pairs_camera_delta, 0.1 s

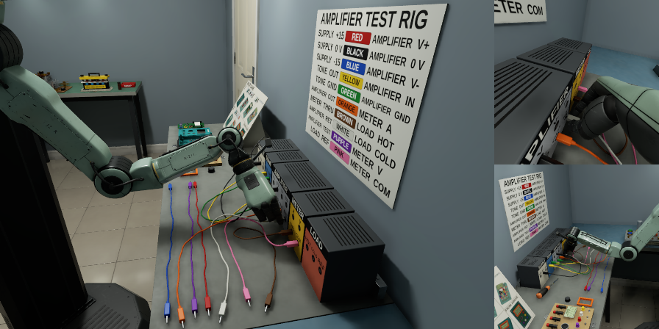R 88 153 879, 42 76 50, 19 46 -87, 2, tips 19 40 148, 21 70 151, 8 54 76, -14 52 67. Base. Camera 576, 1 -90 -44

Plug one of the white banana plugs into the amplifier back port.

position x=-5 y=+2 z=+0 rotation rx=+2.5 ry=+4.9 rz=-6.5 grip=+4 thumb thumb_x=+0 thumb_y=-5 thumb_z=+0 index index_x=-1 index_y=+4 index_z=+0 middle middle_x=+0 middle_y=+0 middle_z=+0 ring ring_x=+0 ring_y=+0 ring_z=+0 | base forward=+0 left=+0 turn_left=+0.0
